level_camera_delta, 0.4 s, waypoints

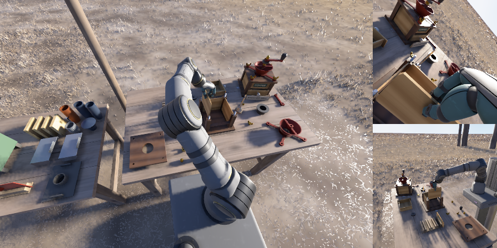R 109 519 553, 2 100 1, 99 -2 14, 2, tips 12 32 105, 18 46 106, 4 48 105. Base. Head -11 54. Camera 1525, 0 81 58, 100 0 0

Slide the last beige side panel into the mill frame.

R499554501499501501498t501510497i499494498m500497499 B500500500 E500499
